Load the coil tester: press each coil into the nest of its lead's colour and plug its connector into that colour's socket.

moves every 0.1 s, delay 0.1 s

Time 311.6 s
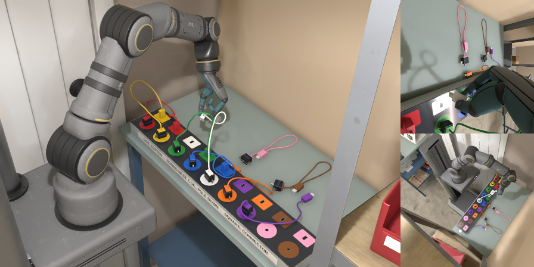C541 R506718523453584474582531451001t513529604i513549605m505537554e467635485

R492507496478512501500
R493507496479513500500
R493507496479513500500
R493508495479513500500
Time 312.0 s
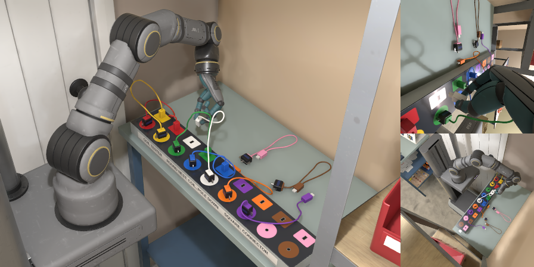C541 R503720522447576461573517434001t513529604i513549605m505537554e470644494

R493510494480512501500
R492513493484509501500
R491516492488506501500
R493512493
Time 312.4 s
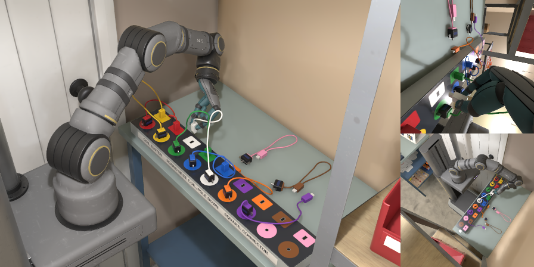C541 R500723520441566453564502423001t514529604i513549605m505537554e472654501

R496507496497502500500
R499502498
hold
hold
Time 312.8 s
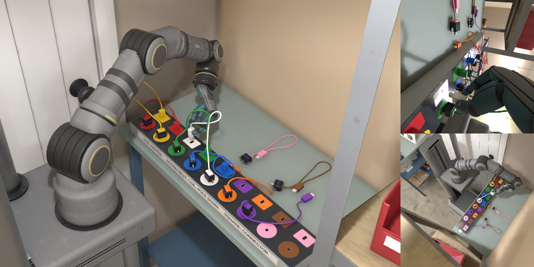C541 R499726519440564452562498421001t514529604i513549605m505537554e472657502

R500503499501500501500t500505498
R500507499
R500510498501500501500t500504499i501495499m500500501
R500510499
R501508499i500496499
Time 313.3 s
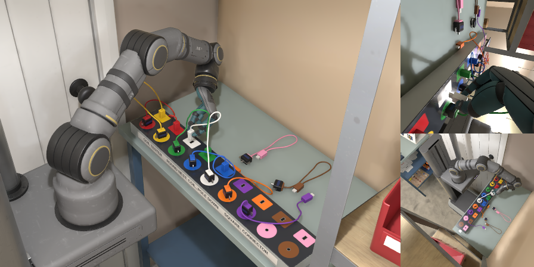C541 R499728518440564452562500421002t513529604i514549605m505537554e473658502

R500505499t500504499m500500501
R500503498
R498501498m500500501
R498501498
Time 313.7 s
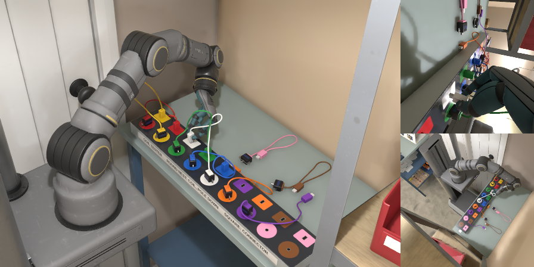C541 R499730518440564452562500421002t512529604i513550605m505537555e473659503

R498501498t501505498i501494498
R500501499t501506498i501493498
R502500500501500499500t501507498i501492497m500500499
R503500501505502494500t502508498i502491497m500501498
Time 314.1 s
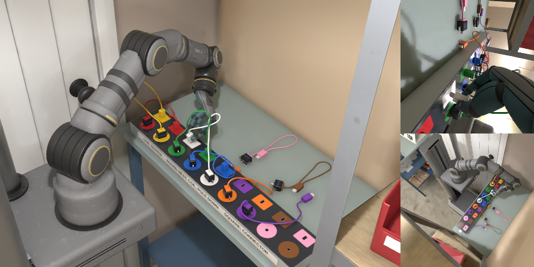C541 R498730518440564452562500421001t512529604i513550605m505537555e473658502

R503499501509505489500
R502499500512506485500t502506498i501494498
R501498500514506482500t501504499i500495499
R500498499514505481500t501503499i500497499m500499501
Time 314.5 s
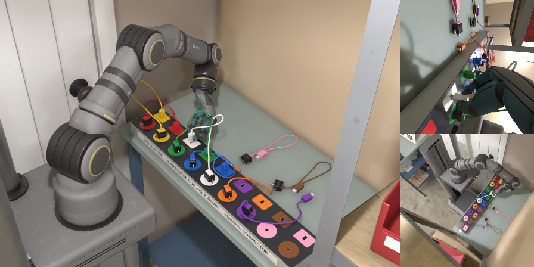C541 R499730519446575462558500419002t513529604i514549605m505538554e471654501

R499498498513505481500m500499502
R498499498513505481500i501495499
R498499498513505481500m500500502
R498499498513504481500
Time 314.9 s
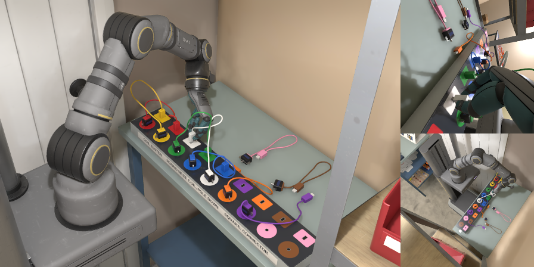C541 R499730519463590477553501415002t513529604i513550605m505537555e466644496

R498499497512503482500
R499499498508502487500
hold
R501500500501500497500
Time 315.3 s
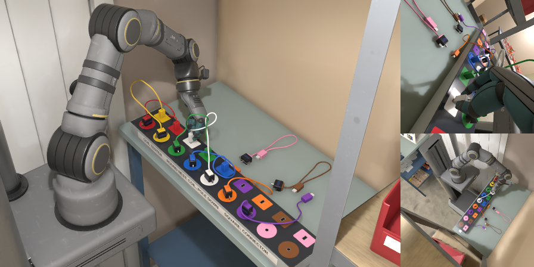C541 R499730518480597490550502414002t513529604i513550606m505537556e460637491

hold
hold
hold
R500501500500499500500t501508498i501492497
R500503500499498499500t501510497i501490496m500500498
